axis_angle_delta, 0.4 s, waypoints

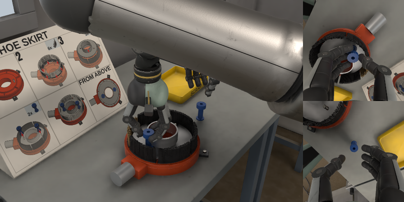R 401 -155 114, -1 -1 -100, 78 -63 0, 38, tips 0 -29 145, 23 27 146, 0 27 147, -23 27 147. L 449 81 91, 0 0 -100, 90 44 0, 22, tips 0 20 144, 23 -10 144, 0 -20 147, -23 -12 145. Base. Camera 121 671 593, 40 -75 -53, -88 -48 0

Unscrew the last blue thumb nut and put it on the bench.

right position: 0.0 0.0 0.0; gripper: 3.8; thumb: 0.0 0.0 0.0; index: 0.0 0.0 0.0; middle: 0.0 0.0 0.0; ring: 0.0 0.0 0.0
left position: -0.1 0.0 0.0; rotation: 0.00 0.01 1.00 48.4; gripper: 0.7; thumb: 0.0 -0.5 -0.1; index: 0.0 -0.2 0.1; middle: 0.0 1.0 -0.2; ring: 0.0 -0.2 0.1
base: 0.0 0.0 0.0
